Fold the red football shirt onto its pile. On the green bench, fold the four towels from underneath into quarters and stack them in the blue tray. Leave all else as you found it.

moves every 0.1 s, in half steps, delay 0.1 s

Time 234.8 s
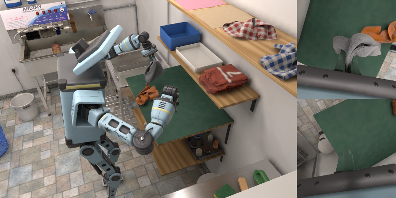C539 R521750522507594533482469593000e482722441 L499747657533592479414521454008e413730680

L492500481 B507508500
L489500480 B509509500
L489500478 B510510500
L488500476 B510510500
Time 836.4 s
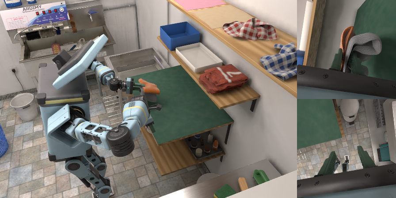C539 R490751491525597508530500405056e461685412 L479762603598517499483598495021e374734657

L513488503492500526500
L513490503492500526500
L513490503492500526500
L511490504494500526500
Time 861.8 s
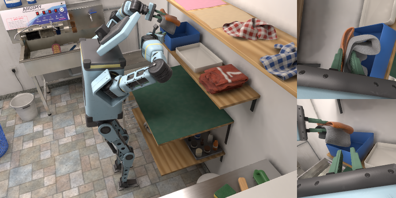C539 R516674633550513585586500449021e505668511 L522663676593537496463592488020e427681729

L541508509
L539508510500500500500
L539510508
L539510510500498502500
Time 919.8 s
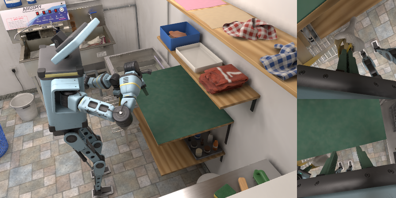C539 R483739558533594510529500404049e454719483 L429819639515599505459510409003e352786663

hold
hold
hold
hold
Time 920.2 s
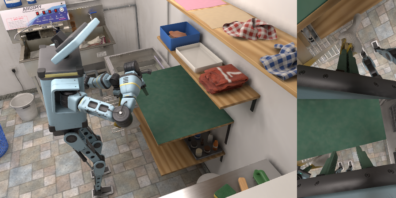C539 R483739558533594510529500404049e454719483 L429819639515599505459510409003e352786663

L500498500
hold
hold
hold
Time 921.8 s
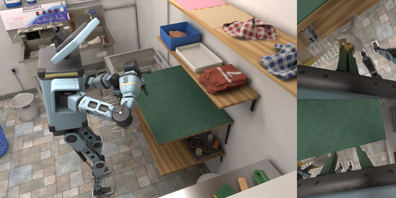C539 R482739558533594510529500404049e454719483 L429819639515599505459511409003e352786663

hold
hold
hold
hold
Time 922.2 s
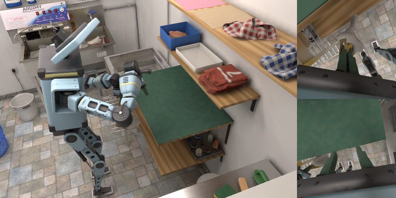C539 R482739558533594510529500404049e454719483 L429819639515599505459511409003e352786663

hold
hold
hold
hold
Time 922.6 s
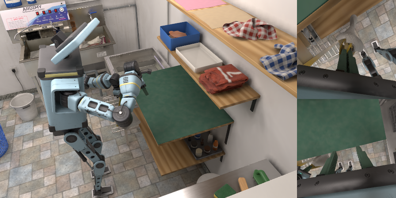C539 R482739558533594510529500404049e454719483 L429819639515599505459511409003e352786663

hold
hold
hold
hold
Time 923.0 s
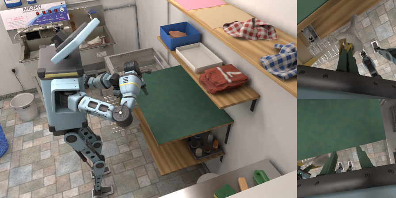C539 R482739558533594510529500404049e454719483 L429819639515599505459511409003e352786663

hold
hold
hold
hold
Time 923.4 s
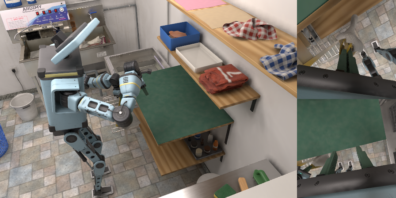C539 R482739558533594510529500404049e454719483 L429819639515599505459511409003e352786663

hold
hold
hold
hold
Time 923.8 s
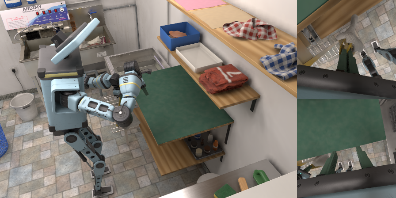C539 R482739558533594510529500404049e454719483 L429819639515599505459511409003e352786663

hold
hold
R497500505506494499500 L502488500500502498500
R494502512511488495500e492500481 L504476499
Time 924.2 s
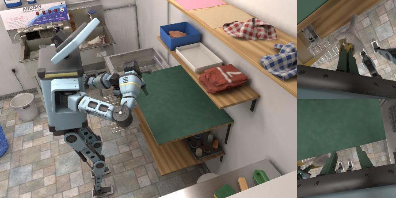C539 R482739558533594510529500404049e454719483 L429819639515599505459511409003e352786663

R492504518517482492500e488504474 L506464501501502496500
R489504523520478489500 L508456500503502493500
R487504525522476489500 L508450500503502493500
R488502527522476489500 L508450500503504493500
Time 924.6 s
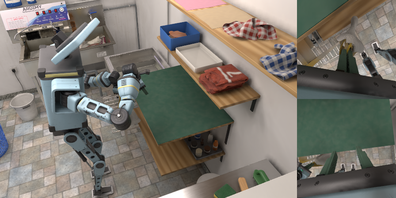C539 R481739561536590524541508409049e451721478 L431812639519598505458513410003e354786663

R488504527524476490500 L510450500503504493500
R485504526524476490500 L510450500503502493500
R485504524522474489500 L508450498503502493500
R485504526522474489500 L508452500503504493500e525484519
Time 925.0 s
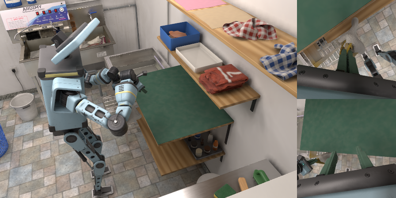C539 R478740567536581546558519421049e447725472 L433801639524597507457517411003e359785664

R485504526524476488500 L510452500503504493500e533468548
R485502526524476488500 L510450500503504493500e541456565
R485504524523474491500 L510452500503504493500e543452562
R485504524523474491500 L510452498503504493500e541452552
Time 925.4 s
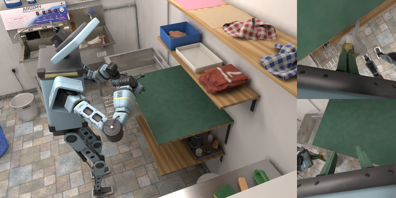C539 R475741573532569565573525437049e441729467 L435790638529595508456521413003e366779672

R485502524524476488500 L510450498501508496500e539454545
R482502522524476488500 L508452498501510496500e535456537
R482502522522476489500 L510452498501510496500e534458531
R484500522522476489500 L509450496499508496500e534456525
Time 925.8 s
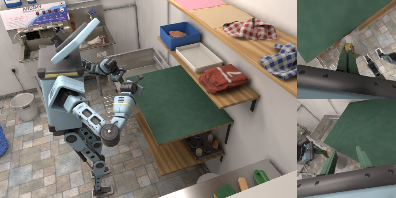C539 R471742578523554581586528457049e437734463 L437780638534594508453524415003e374769682

R482502522523476491500 L509450496499508496500e532458522
R482502522524476490500 L511450495501510496500e529458520
R482502520524476488500 L511450495501510496500e528460516
R484502520522476489500 L510450498501510496500e528460514
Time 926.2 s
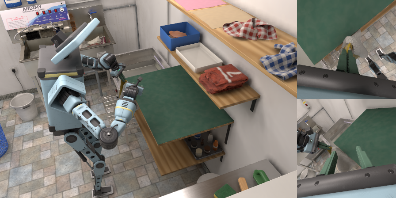C539 R467742583510538592594527479049e435738463 L439769637537593506449526418003e381759687

R482504520522474489500 L510452498501510496500e526462515
R482504520522476487500 L509452496501510496500e524456517
R480502521522476487500 L511450495501510496500e523448519
R480502521522474489500 L511450495499510496500e521446520
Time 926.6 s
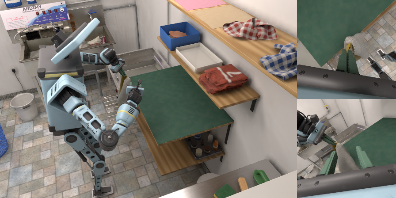C539 R463743588495521598598521500049e433747467 L441758637540591504444528422003e387750690

R482504518522474489500 L510452498499508496500e519446520
R482504518522476489500 L510452498501508496500e517444519
R480502519524476488500 L509450496501510496500e514442517
R479502517522476489500 L509452496501510496500e509444514
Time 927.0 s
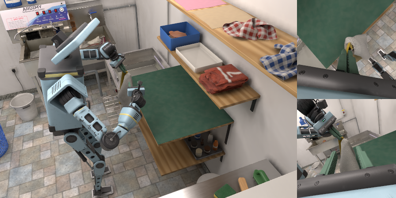C539 R459743592477506597597511522049e431759476 L444748636543590501440530426003e392739694

R483504514519480492500 L508464498501508496500e507456511
R488500511513486493500 L506470499e504468509
R493502506507492496500 Le503484503
L502494498500502500500
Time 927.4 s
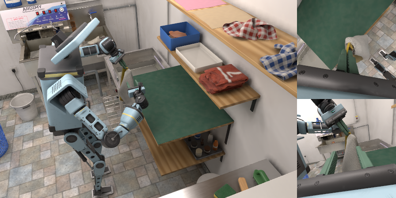C539 R456744595463494593593501537049e430765485 L445739635546589499437532429003e393729697

hold
hold
hold
hold
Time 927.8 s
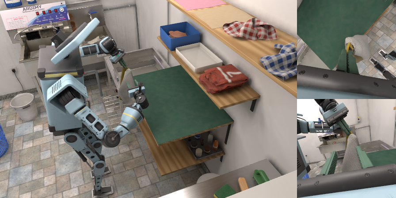C539 R455743595462493592593499538049e430766486 L446739635546589499437532429003e394728697

hold
hold
hold
hold
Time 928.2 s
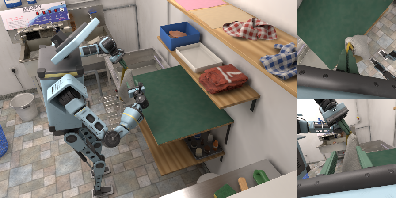C539 R455743595462493592593499538049e430766486 L446739635546589499437532429003e394728697

hold
hold
hold
hold
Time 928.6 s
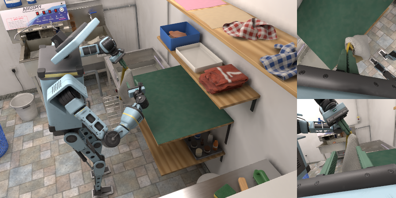C539 R455743595462494592593499538049e430766486 L446739635546589499437532429003e394728697

hold
hold
hold
R506498499497502505500 L500492502e499488504
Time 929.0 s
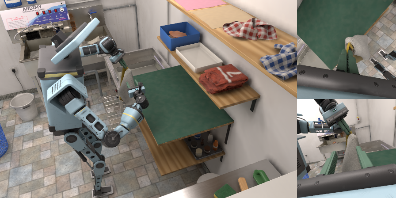C539 R456743595462494592593499538049e430766486 L446739635546589499437532429003e394728697

R511498495496502511500 L500484502502502498500e500476508
R515496495495502515500 L502474502e500462510
R519496494494502520500 L502468502503504497500e499454513
R523492491493504522500 L503462503503504495500e497446513
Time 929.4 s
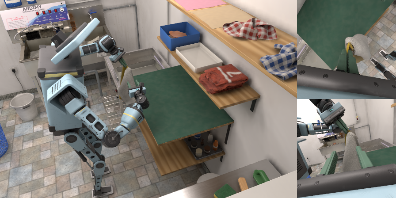C539 R458743594464493593593507537049e431765485 L446736635547589499437533430003e394723698

R523494491493504522500 L503466503e494448512
R523494493495504522500 L503466503502502498500e496450509
R523492493495504522500 L503462503503504495500e494448508
R523496491493504522500 L504466501503504495500e493452506
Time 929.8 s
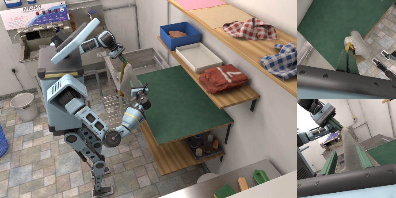C539 R462741593468492594591524533049e432763484 L447728636549587500436536432003e393712701

R523492491492504520500 L504462501503502495500e496462501
R523494493492504520500 L503464503503502497500e500472498
R523496493495504522500 L503466503503504497500e496468501
R523496493495504522500 L505466503503504497500e492460502
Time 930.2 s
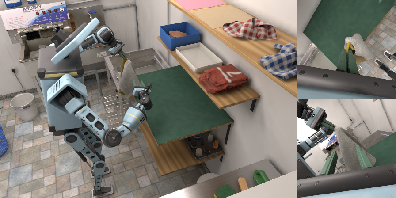C539 R467740591472493596587540529049e433760482 L447720637551586501436539434003e392704701

R523492491493502522500 L505462503503502495500e494464499
R521492491493502522500 L505464503503502495500
R521496493493504522500 L507468505503504495500
R523496493495504522500 L512468506
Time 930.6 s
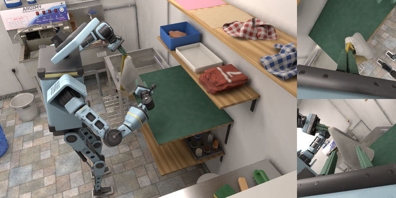C539 R472739589475493597580555525049e435757481 L448712637554584502436542436003e391697701

R523494491495504522500 L514470507503504497500
R523494491493504522500 L518472506503506497500
R523494493492504520500 L522474507503506497500
R523496493494504520500 L525474509503504497500
